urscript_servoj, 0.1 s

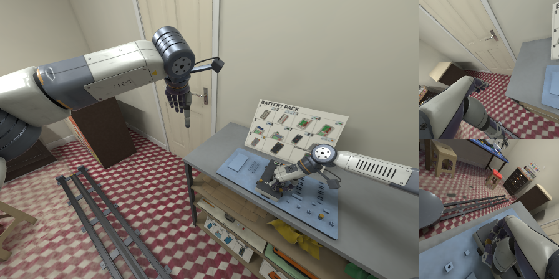R joints 88 89 -105 105 121 -55 -69, 416 -389 39, -1 0 -100, 35 94 0, 2, tips 18 34 106, 19 57 108, 7 45 63, -10 43 56, -22 42 51. L joints 112 11 -84 82 -105 91 -110, 589 -40 341, 0 0 -100, -100 0 0, 96, tips 15 12 123, 21 -106 124, 4 -106 125, -13 -107 122, -28 -104 102. Torso joints 683. Base. Camera 136 -20 560, 79 -18 -58, -23 -97 0
servoj([1.5304, 1.5502, -1.8294, 1.8404, 2.1139, -0.9586, -1.1978]) # right
rq_move(250) # right
set_thumb([0.018, 0.034, 0.106]) # right
set_index([0.019, 0.057, 0.108]) # right
set_middle([0.007, 0.045, 0.063]) # right
set_ring([-0.010, 0.043, 0.056]) # right
set_little([-0.022, 0.042, 0.051]) # right
servoj([1.9523, 0.1905, -1.4679, 1.4296, -1.8344, 1.5839, -1.9175]) # left
rq_move(0) # left
set_thumb([0.015, 0.012, 0.123]) # left
set_index([0.021, -0.106, 0.124]) # left
set_middle([0.004, -0.106, 0.125]) # left
set_ring([-0.013, -0.107, 0.122]) # left
set_little([-0.028, -0.104, 0.102]) # left
set_torso([0.683])
set_base([0.000, 0.000, 0.0000])

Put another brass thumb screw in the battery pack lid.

servoj([1.5155, 1.6597, -1.8217, 2.0043, 1.8335, -0.7320, -0.6443]) # right
rq_move(255) # right
set_thumb([0.018, 0.038, 0.104]) # right
set_index([0.019, 0.050, 0.105]) # right
servoj([1.9575, 0.1877, -1.4649, 1.4210, -1.8305, 1.5874, -1.9239]) # left
set_torso([0.679])
